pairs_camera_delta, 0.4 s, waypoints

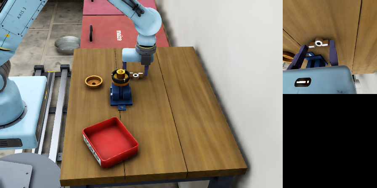R 10 -77 1097, -5 77 64, 100 2 6, 63. Camera 666, 4 -77 -64

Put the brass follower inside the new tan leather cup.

position x=+1 y=-41 z=-37 rotation rx=+4.6 ry=+6.1 rz=+4.5 grip=-23
